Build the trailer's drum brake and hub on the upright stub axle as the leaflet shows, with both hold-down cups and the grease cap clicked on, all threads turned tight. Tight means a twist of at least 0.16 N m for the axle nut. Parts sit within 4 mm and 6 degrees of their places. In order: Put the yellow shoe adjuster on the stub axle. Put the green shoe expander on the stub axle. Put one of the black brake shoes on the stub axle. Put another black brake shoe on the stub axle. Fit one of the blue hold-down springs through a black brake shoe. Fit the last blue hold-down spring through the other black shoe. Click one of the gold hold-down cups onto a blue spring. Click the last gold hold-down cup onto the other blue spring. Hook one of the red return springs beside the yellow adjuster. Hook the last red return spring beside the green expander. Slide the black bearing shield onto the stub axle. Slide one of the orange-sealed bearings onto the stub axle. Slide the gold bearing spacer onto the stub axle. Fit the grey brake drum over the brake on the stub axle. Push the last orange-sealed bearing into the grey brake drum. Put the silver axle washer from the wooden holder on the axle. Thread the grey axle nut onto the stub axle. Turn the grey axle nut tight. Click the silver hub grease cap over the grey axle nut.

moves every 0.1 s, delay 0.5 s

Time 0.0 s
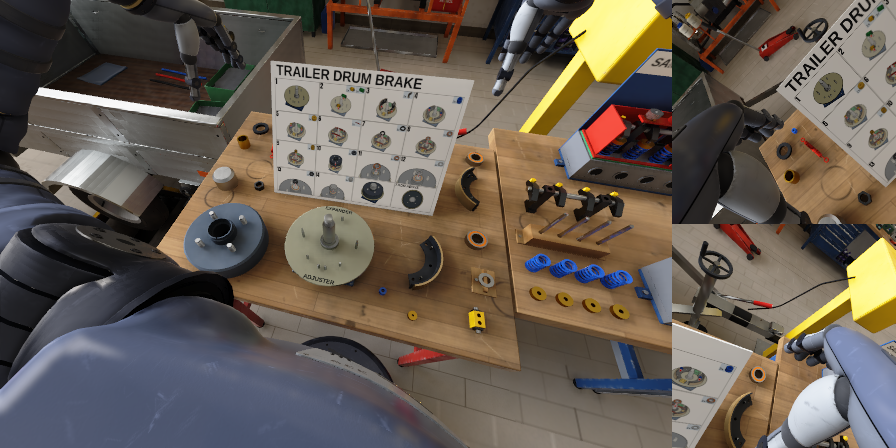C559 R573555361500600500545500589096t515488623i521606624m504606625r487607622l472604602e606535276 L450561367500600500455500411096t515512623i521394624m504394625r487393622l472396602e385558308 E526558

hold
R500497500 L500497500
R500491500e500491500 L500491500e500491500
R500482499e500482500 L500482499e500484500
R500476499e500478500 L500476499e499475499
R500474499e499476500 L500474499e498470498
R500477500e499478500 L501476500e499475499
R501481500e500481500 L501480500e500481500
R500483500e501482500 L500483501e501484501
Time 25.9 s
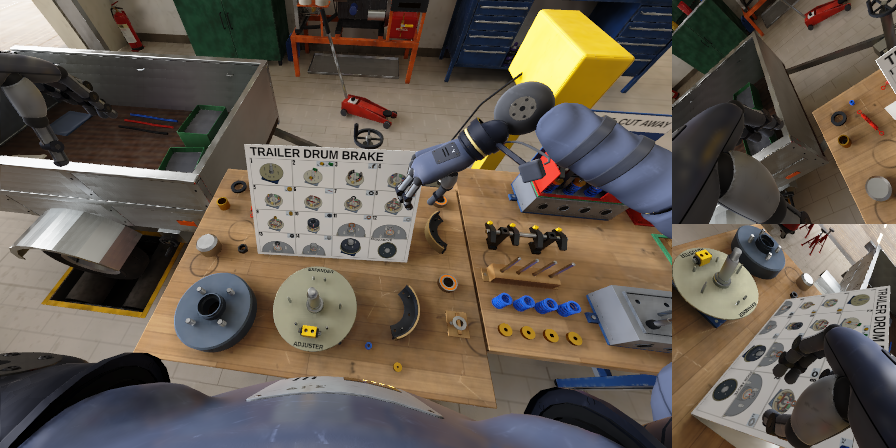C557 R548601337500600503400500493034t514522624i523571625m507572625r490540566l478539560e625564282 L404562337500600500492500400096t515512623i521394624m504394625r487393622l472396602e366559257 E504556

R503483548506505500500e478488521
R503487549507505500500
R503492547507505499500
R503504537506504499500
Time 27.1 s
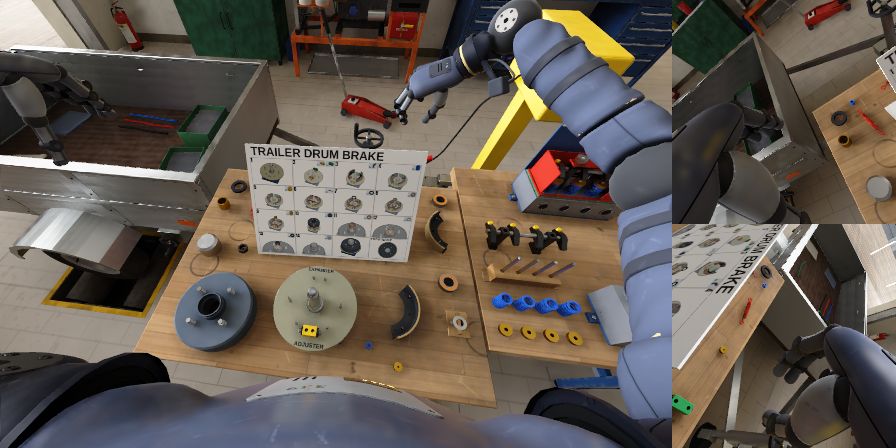C557 R551590386503597526401500511034t514522624i523571625m507572625r490540566l478539560e603556304 L404562337500600500492500400096t515512623i521394624m504394625r487393622l472396602e366559257 E504556

R500532500
R500532500
R500532500
R500532499
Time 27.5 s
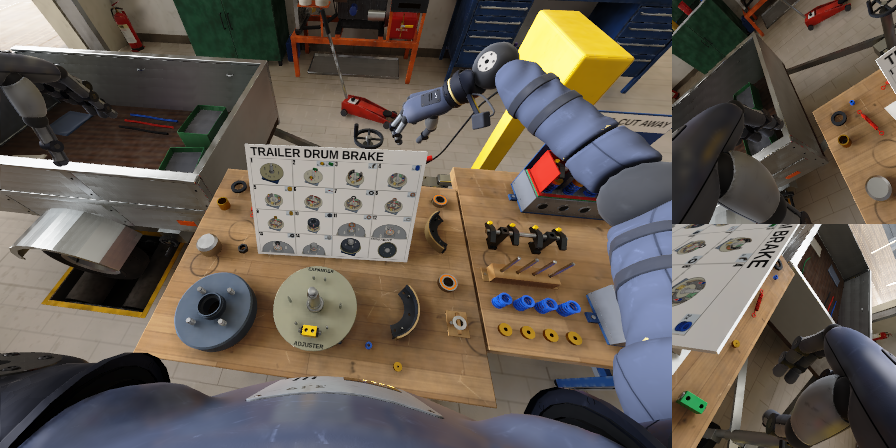C557 R551605386503597526401500511034t514522624i523571625m507572625r490540566l478539560e604563302 L404562337500600500492500400096t515512623i521394624m504394625r487393622l472396602e366559257 E504556

R500532499
R500533500
R500532500e493511500
R500532500
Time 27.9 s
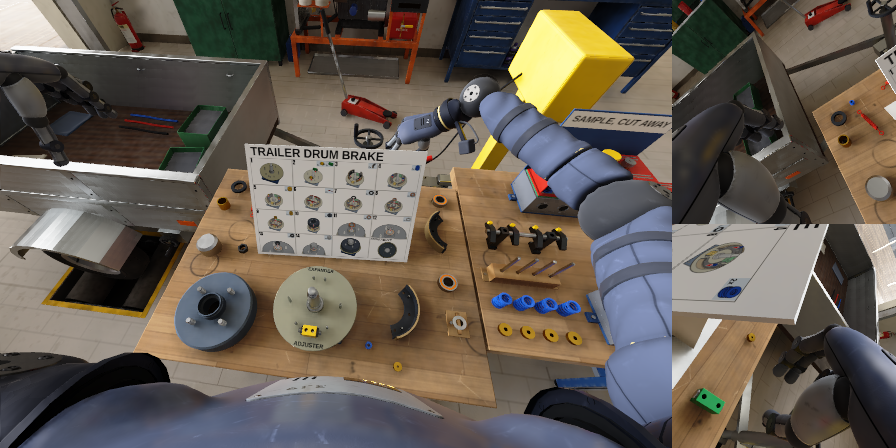C557 R551619386503597526401500511034t514522624i523571625m507572625r490540566l478539560e603570302 L404562337500600500492500400096t515512623i521394624m504394625r487393622l472396602e366559257 E504556

R500531500
R500528499
R500521500
R500511500
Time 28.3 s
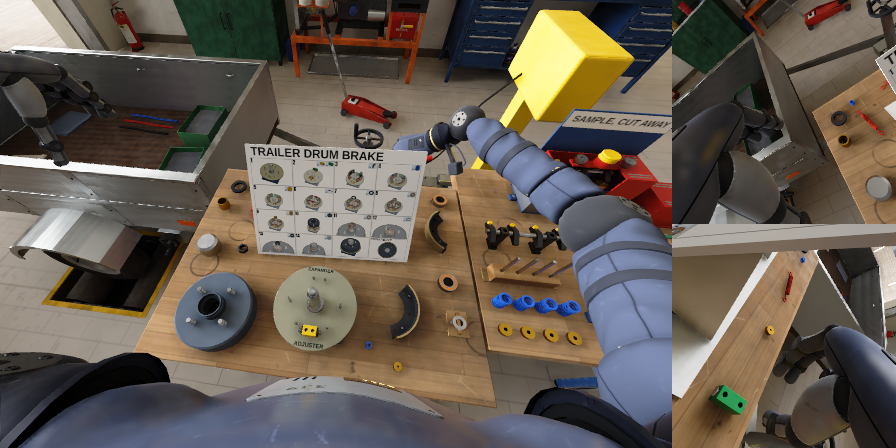C557 R551634386503597526401500511034t514522624i523571625m507572625r490540566l478539560e600577301 L404562337500600500492500400096t515512623i521394624m504394625r487393622l472396602e366559257 E504556

hold
hold
hold
hold
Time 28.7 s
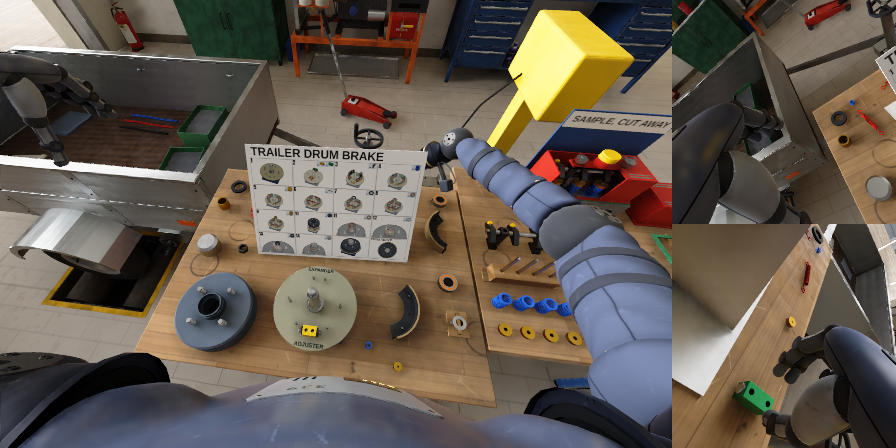C557 R551647386503597526401500511034t514522624i523571625m507572625r490540566l478539560e596583301 L404562337500600500492500400096t515512623i521394624m504394625r487393622l472396602e366559257 E504556

R501505502
R501510504
R500514502500499500500
R500514501t501504500i500497500m500496500
R500512500t501505500i500496500
R501508499m500495500
